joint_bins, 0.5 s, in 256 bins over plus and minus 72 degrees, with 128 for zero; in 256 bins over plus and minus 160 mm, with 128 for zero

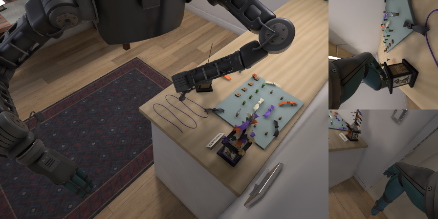R joints -24 56 23 122 76 -68 -26, 412 -385 1016, 1 0 -100, 78 63 0, 96, tips 15 -12 123, 21 106 124, 4 106 125, -13 107 122. L joints 79 19 -138 123 96 -105 156, 121 252 920, -75 41 -52, -46 -89 -4, 3, tips 15 -31 124, 17 -54 126, 7 -44 71, -10 -40 63. Torso joints 450. Base. Camera 717 -247 1612, -55 28 -79, 43 90 1

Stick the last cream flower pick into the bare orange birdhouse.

128 128 128 128 128 128 128 255 128 128 128 128 128 128 128 128 128 128 128 128 127 128 128 127 127 128 127 0 128 128 128 128 128 128 128 128 128 128 128 128 128 128 128 128
